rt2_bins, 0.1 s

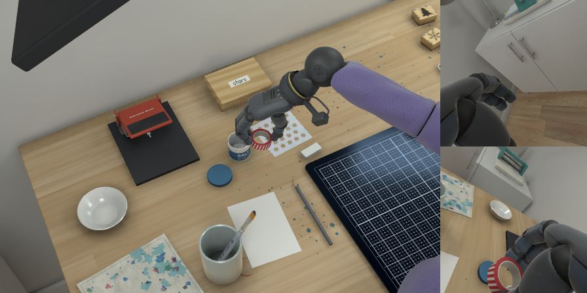R 500 -530 915, 8 6 -99, 94 34 10, 34, tips 15 14 105, 26 64 106, 7 64 106. L 563 392 921, 0 0 -100, -100 0 0, 83, tips 17 11 104, 26 -92 107, 7 -92 107. Camera 266 194 1926, 24 -54 -81, -94 -34 -6

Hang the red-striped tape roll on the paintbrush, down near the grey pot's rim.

0 123 140 138 134 123 124 194 128 128 128 128 128 128 128 128 128 128 128 128 128 128 128 0 128 128 128 128 128 128 128 128 128
